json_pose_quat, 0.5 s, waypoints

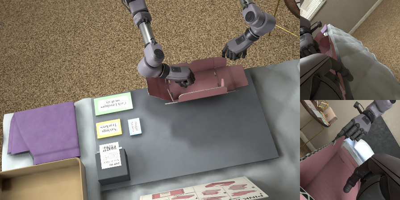R 455 -41 735, 31 30 -90, -2 95 31, 6, tips 16 33 122, 22 64 125, 5 43 74, -11 40 66, -27 38 59. L 381 193 736, 17 -6 -98, 8 100 -5, 49, tips 15 -3 124, 24 -90 126, 5 -43 74, -11 -40 66, -27 -38 59. Base. Camera 1309 -291 2216, -49 4 -87, 24 97 -9
{"right": {"position": [0.455, -0.041, 0.735], "rotation": [0.154, 0.017, 0.975, 0.157], "gripper": 0.006, "thumb": [0.016, 0.033, 0.122], "index": [0.022, 0.064, 0.125], "middle": [0.005, 0.043, 0.074], "ring": [-0.011, 0.040, 0.066], "little": [-0.027, 0.038, 0.059]}, "left": {"position": [0.381, 0.193, 0.736], "rotation": [0.086, 0.039, 0.995, -0.028], "gripper": 0.049, "thumb": [0.015, -0.003, 0.124], "index": [0.024, -0.090, 0.126], "middle": [0.005, -0.043, 0.074], "ring": [-0.011, -0.040, 0.066], "little": [-0.027, -0.038, 0.059]}, "base": [0.000, 0.000, 0.000]}

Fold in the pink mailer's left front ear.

{"right": {"position": [0.446, -0.045, 0.717], "rotation": [0.144, 0.017, 0.977, 0.157], "gripper": 0.044, "thumb": [0.024, -0.005, 0.124], "index": [0.022, 0.064, 0.126]}, "left": {"position": [0.437, 0.155, 0.755], "rotation": [0.069, 0.040, 0.996, -0.027], "thumb": [0.015, -0.002, 0.125], "index": [0.024, -0.091, 0.126], "ring": [-0.011, -0.040, 0.067], "little": [-0.027, -0.038, 0.060]}}
